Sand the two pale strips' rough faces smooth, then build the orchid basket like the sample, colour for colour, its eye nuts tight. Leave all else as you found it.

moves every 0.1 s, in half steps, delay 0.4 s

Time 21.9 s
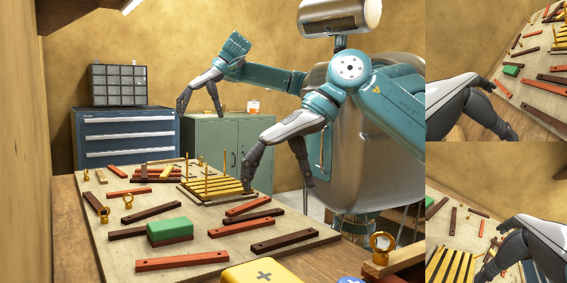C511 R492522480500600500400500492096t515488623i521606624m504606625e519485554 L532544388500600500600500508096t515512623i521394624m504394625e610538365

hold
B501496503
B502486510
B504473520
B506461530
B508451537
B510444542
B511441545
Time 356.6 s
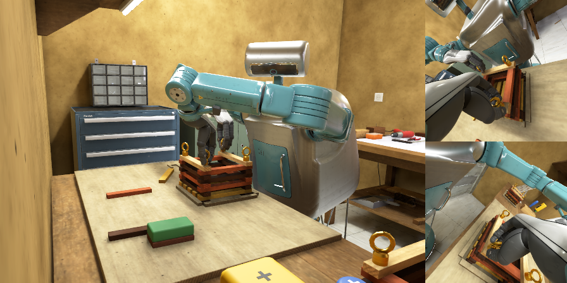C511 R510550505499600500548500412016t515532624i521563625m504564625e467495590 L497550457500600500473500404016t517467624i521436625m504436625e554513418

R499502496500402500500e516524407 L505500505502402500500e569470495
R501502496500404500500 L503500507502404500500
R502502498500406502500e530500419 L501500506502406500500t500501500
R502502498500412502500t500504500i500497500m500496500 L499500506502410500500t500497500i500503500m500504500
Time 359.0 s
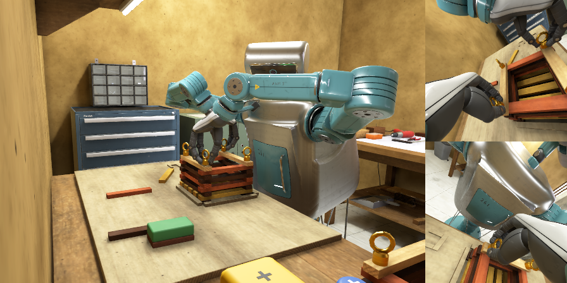C511 R510550504499600501599500515010t515535623i521559625m504560625e466512563 L498550458499600500582500442009t516464623i522441625m504439626e581505411

R502498500498586500500m500494498 L500500498500586500500
R502498500498584500500e532426552 L498500498500586500500m500507497e425506533
R502500498500584500500 L498500498498586500500
R502500498500580500500 L500500500498580500500
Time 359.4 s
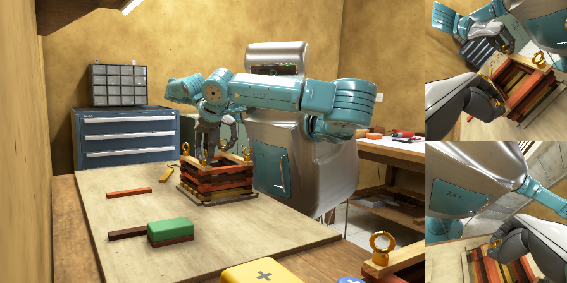C511 R511550505500600501589501455010t515535624i521559625m504560625e464506579 L498550457500600500532501405009t516464623i522441625m504439626e570510412

R502500498500570500500e548430506 L500500502500568500500
R502498498500552500500t501506498i500496498m500497498e527464498 L502498502500550500500t500494498i499504499m501504499
R502496498498528500500t500501500i500499500m500499500e507492495 L501496504498526500500t499499500i500499501m501500500
R502496500498500500500t500499500i500501500m500501500e486520499 L500496502498500500500t499500500i500497501m500498500
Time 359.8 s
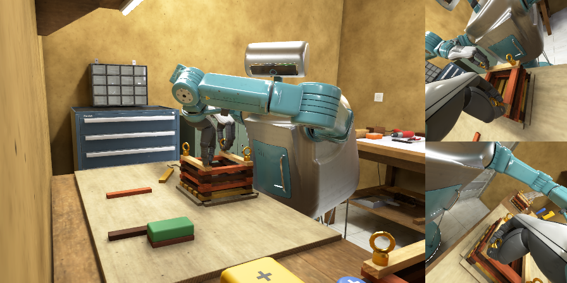C511 R511550505500600501546501411010t515535624i521559625m504560625e470491590 L498550457500600501470501404009t516464623i522442625m503439625e554512418

R500498502500468500500i500502500m500502500e462552504 L500498500498468502500t499501500i501496500m499497500
R497500503502442500500t501499500i500503500m500502500 L498500498500440502500t499501499i500496500m499497500e544496469
R495500503502424500500t500498500i500503500m500502500 L500500498500422500500t499502499i500496500m500497500
R495502503500412500500t500492500i500508500m500508500 L502498498500414500500t499507500i500491500m500493500e575494459
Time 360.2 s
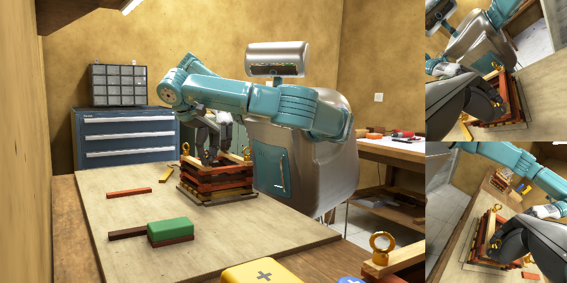C511 R512550504500600500510500400011t514534624i521559624m504560625e476482590 L498550457501600501438501422009t517466624i521444625m504440625e546513424

R496502501500406500500t500491500i500508500m500509499 L504500499500408500500t499509501i500490500m501492500
R497502497500402500500m500506500 L504500499502404500500e587488466
R499500496500400500500t500496500 L504500501502402500500t500505500
R498500498500402500500e505536413 L503500503500402500500t500502500
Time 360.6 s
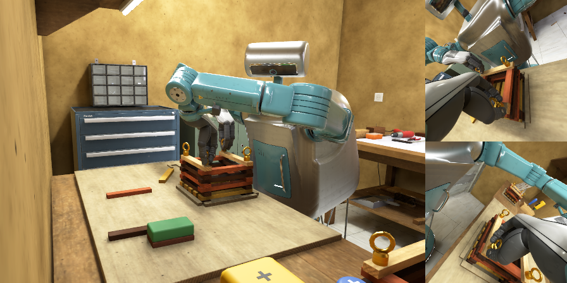C511 R511550505499600501545501411016t515532624i521562625m504563626e468495589 L498550457500600500470500405015t516468623i522439625m503436625e554512418

R497502497500402500500i500501501 L503500505500402500500
R498502498500402500500e524516409 L503500505502402502500e557464502
R501502496500406502500e531500415 L501500504502406502500
R502502498500410502500t500502501i500497500m501497500 L499500506502410500500t500498500i499502500m500503500
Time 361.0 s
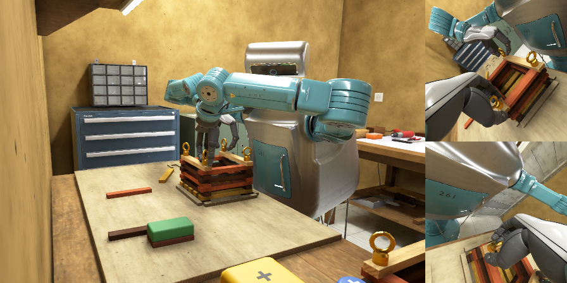C511 R511550505500600500592500461032t515524624i521570625m504571625e463510577 L498550457500600500538500408033t515476624i522429625m504428625e571510411

R502502500502420502500t500507501i500492500m501492500e533496436 L495500505502418500500t500492500i499507500m500508500
R500502500502432502500t500512500i500487500m500487500e529486451 L493500503502432500500t500488500i500511500m500512500e481474514
R500500502500458502500t500503499i500497499m500499499 L496500501500458500500t500489500i500511500m500511500
Rt501508498i500495498m500497499 L498500502500482500500t500499499i500501499m500501499
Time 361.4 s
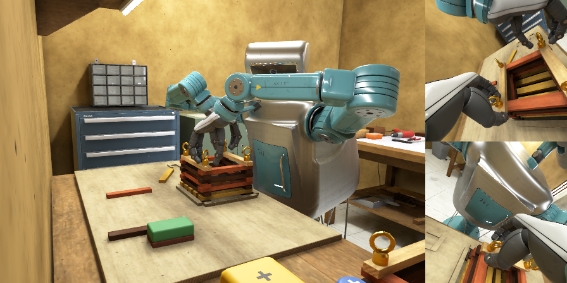C511 R510550504501600500595499530034t515523624i521571626m504571626e467514559 L499551458500600499589500454034t515477624i522429625m504428625e583502411

R500500500t501500500i500496500m500496500 Lt501498498i499502498m500500498
Rt501504499i500496500m500497500 Lt501493497i499505498m500501498
R502500500t501509498i499494499m500497499 Lt501491497i500506498
Rt501512496i499493497m500498498 Lt500496499i500505499m500503499
